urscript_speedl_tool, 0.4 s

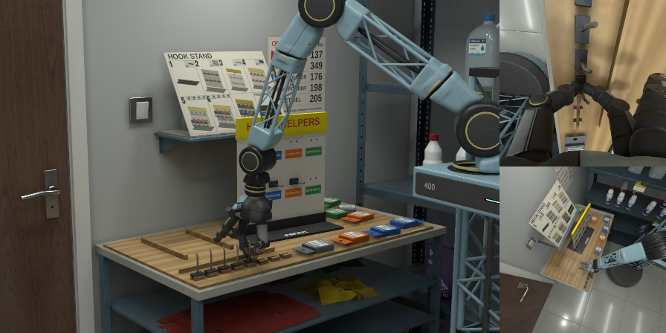R 0 606 2036, -8 99 9, -63 -12 76, 0, tips 0 -15 175, 30 116 164, 0 8 178, -30 119 162. Base. Camera 658, 0 17 98, 100 0 0

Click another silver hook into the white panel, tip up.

speedl(in_tool([-0.020, 0.009, -0.059, -0.14, 0.01, -0.11]), a=5)
rq_move(255)
set_thumb([0.000, 0.003, -0.002])
set_index([0.000, -0.021, 0.013])
set_middle([0.000, -0.001, -0.002])
set_ring([0.000, -0.017, 0.011])
set_base([0.000, 0.000, 0.000])
